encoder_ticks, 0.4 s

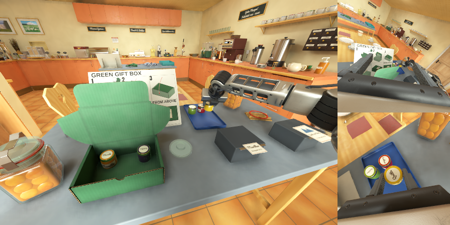R joints 98 48 -96 77 -117 67 57, 648 -362 912, 60 -24 -77, -37 -93 0, 46. L joints 72 45 6 128 -97 91 40, 365 211 1245, 78 -62 -7, -59 -77 24, 110. Torso joints 284. Base. Head -12 29. Camera 129 -19 1183, 85 -19 -49, -21 -98 0
3165,2598,951,2922,714,2805,2694,46,2869,2556,2122,3502,942,3084,2501,110,284,0,0,2048,1908,2380

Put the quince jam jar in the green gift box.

3240,2657,945,3168,729,2895,2778,36,2874,2556,2119,3500,943,3084,2502,110,282,0,0,2048,1909,2380
